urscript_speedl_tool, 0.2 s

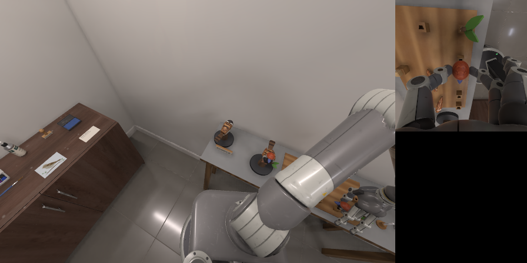R 696 790 126, -5 100 -1, -48 -4 -88, 35, tips 0 -31 175, 30 99 175, 0 27 177, -30 95 176. Base. Camera 1719, 0 82 58, 100 0 0

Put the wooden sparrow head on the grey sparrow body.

speedl(in_tool([-0.006, -0.002, -0.012, 0.00, 0.00, 0.00]), a=5)
rq_move(222)
set_thumb([0.000, 0.000, 0.000])
set_index([0.000, -0.008, 0.003])
set_middle([0.000, 0.000, 0.000])
set_ring([0.000, 0.000, 0.000])
set_base([0.000, 0.000, 0.00])
